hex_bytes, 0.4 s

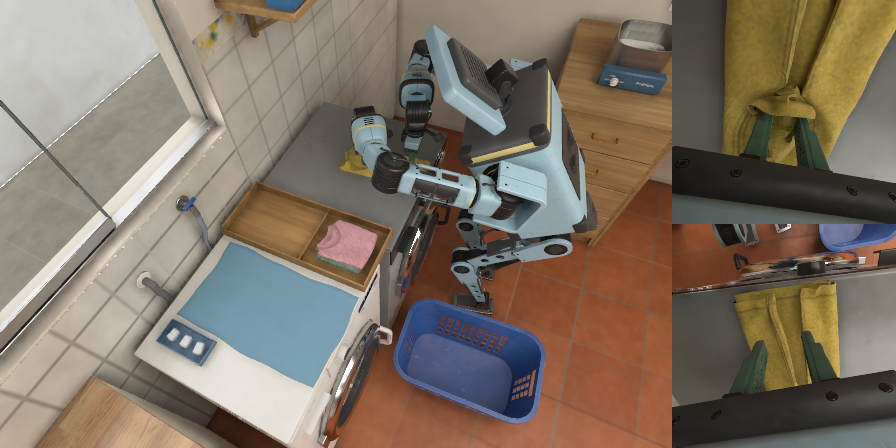R 178 1096 1045, 1 100 0, -34 0 -94, 40. L 8 1150 1103, 0 100 0, -34 0 -94, 25. Base. Camera 2023, -8 82 57, 100 10 0

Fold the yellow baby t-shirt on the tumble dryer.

800800800800800800A3C7D183E6E48067B88D8B48800800800
